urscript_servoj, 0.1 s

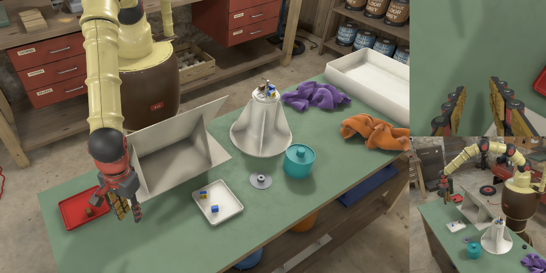R joints 24 47 21 61 0 51 -148, 703 -305 878, -1 0 -100, -83 -56 1, 35. Torso joints 257. Camera 1241 -362 1637, -63 36 -68, 51 86 -2
servoj([0.4256, 0.8193, 0.3589, 1.0730, -0.0057, 0.8891, -2.5823])
rq_move(188)
set_torso([0.257])

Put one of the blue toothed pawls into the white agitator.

servoj([0.3576, 0.8146, 0.3621, 1.0774, 0.0050, 0.8856, -2.6780])
